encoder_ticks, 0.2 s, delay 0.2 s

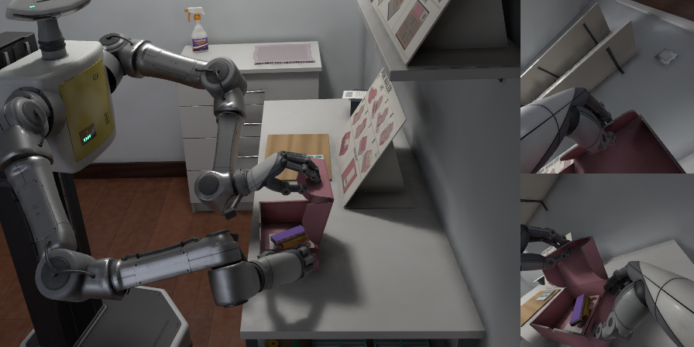R joints 33 42 -13 81 104 -63 12, 697 -234 867, -23 86 -46, 96 28 4, 64, tips 12 11 134, 25 91 136, 6 91 135, -11 91 132. L joints 93 5 -114 76 7 -106 129, 743 -124 994, 88 23 -41, -39 -11 -91, 10, tips 17 -40 134, 25 -65 136, 7 -66 136, -12 -65 132. Torso joints 654. Base. Camera 950 -1261 1659, -24 84 -48, 97 25 -5
2425,2522,1905,2964,3226,1335,2180,64,12,11,134,25,91,136,6,91,135,-11,91,132,3104,2106,751,2911,2126,846,3512,10,17,-40,134,25,-65,136,7,-66,136,-12,-65,132,654,0,0,2048

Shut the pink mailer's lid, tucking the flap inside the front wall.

2429,2522,1889,2954,3214,1329,2195,64,12,11,134,15,89,135,8,92,136,-11,92,132,3123,2125,800,2993,2158,815,3484,43,14,-21,134,25,-82,135,7,-82,135,-12,-81,131,655,0,0,2048
